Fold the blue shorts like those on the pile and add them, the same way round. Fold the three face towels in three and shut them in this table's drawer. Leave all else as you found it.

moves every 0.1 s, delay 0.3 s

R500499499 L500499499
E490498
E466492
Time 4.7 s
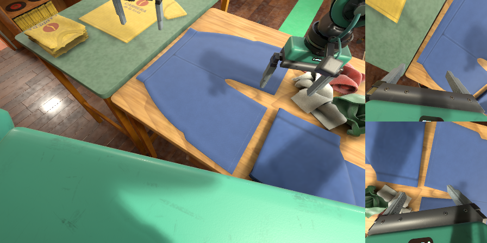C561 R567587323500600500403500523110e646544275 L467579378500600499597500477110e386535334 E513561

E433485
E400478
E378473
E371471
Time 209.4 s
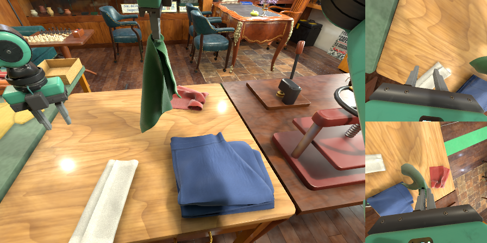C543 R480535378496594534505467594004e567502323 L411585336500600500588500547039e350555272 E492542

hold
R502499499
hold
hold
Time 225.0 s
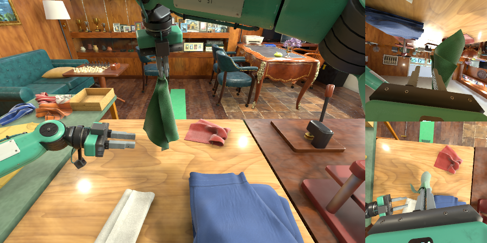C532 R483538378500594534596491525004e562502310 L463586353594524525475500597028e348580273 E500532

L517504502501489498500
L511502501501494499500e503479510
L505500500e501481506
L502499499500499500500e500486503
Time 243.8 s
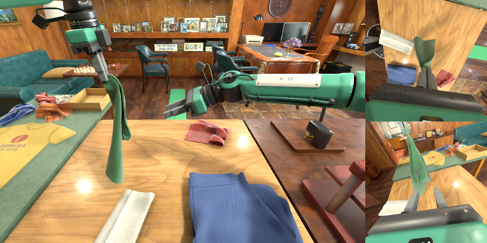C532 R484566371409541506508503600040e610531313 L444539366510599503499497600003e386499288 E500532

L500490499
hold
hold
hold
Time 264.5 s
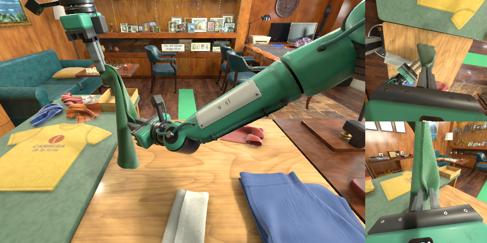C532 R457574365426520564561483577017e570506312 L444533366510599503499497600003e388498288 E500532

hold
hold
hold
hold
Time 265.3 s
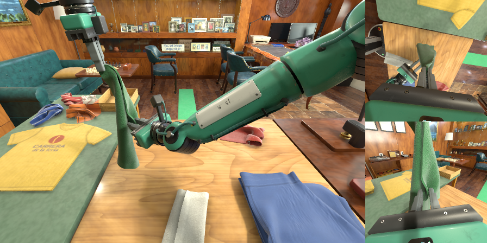C532 R457574365426520564561483577017e570506312 L444533366510599503499497600003e388498288 E500532

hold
R500499500500500500494
hold
R499500500
R499500501500500500494
R499499501500500500494
hold
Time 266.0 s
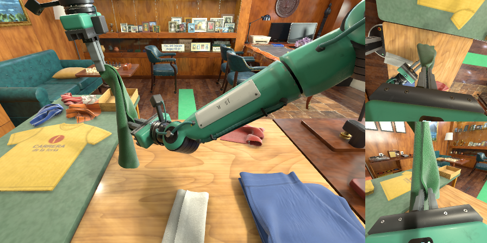C532 R457574365426520564561483577011e570506313 L444533366510599503499497600003e388498288 E500532

hold
hold
hold
hold
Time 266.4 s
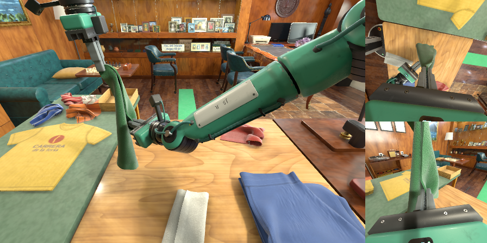C532 R456574366426521564561483577003e569506313 L444533366510599503499497600003e388498288 E500532

hold
hold
hold
hold
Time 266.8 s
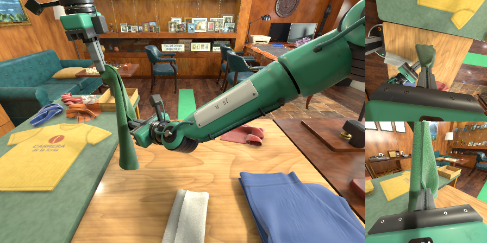C532 R456574366426520564561483577003e569506313 L444533366510599503499497600003e388498288 E500532

hold
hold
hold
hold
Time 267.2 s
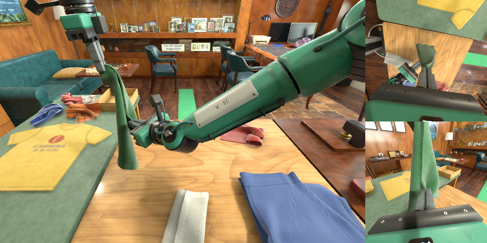C532 R456574366426520564561483577003e569506313 L444533366510599503499497600003e388498288 E500532

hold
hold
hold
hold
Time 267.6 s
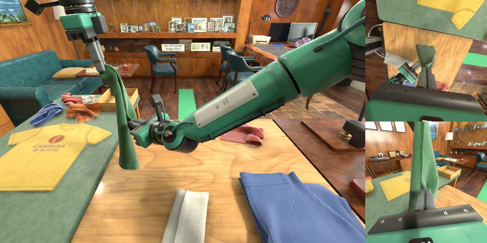C532 R456574366426520564561483577003e569506313 L444533366510599503499497600003e388498288 E500532

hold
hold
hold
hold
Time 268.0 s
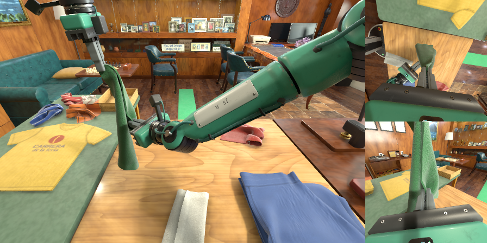C532 R456574366426520564561483577003e569506313 L444533366510599503499497600003e388498288 E500532

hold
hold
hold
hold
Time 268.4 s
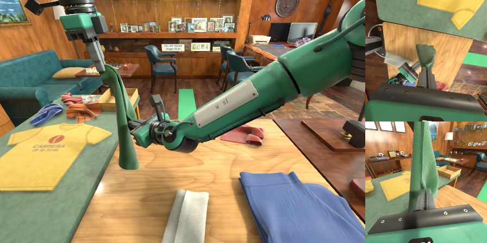C532 R456574366426520564561483577003e569506313 L444533366510599503499497600003e388498288 E500532

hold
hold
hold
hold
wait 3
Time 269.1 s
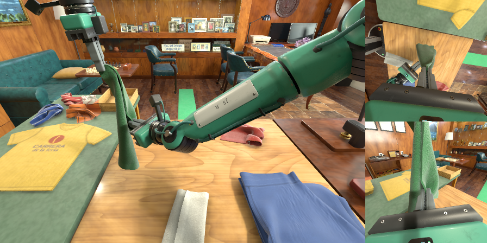C532 R456574366426520564561483577003e569506313 L444533366510599503499497600003e388498288 E500532

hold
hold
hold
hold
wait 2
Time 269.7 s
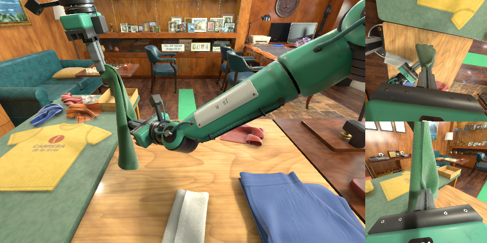C532 R456574366426520564561483577003e569506313 L444533366510599503499497600003e388498288 E500532

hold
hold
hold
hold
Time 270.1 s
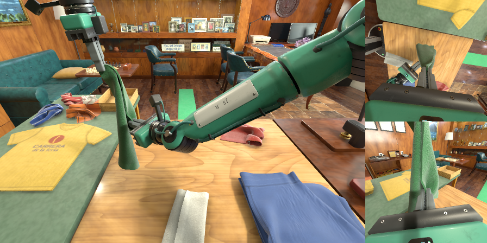C532 R456574366426520564561483577003e569506313 L444533366510599503499497600003e388498288 E500532

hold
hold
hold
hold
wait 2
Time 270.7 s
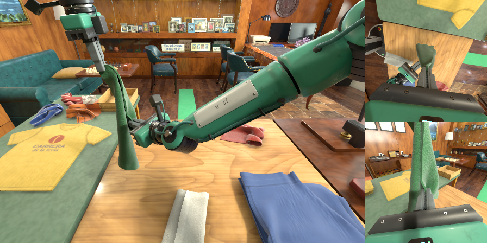C532 R456574366426520564561483577003e569506313 L444533366510599503499497600003e388498288 E500532

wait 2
R507497500500499498500 L501499501501500499500
R513496502499498495500 L502500504502500498500
R520494505498497491500 L503500508503501497500
R525493508497495488500 L504501510503501497500
R526491510496495488500 L505503512504501496500
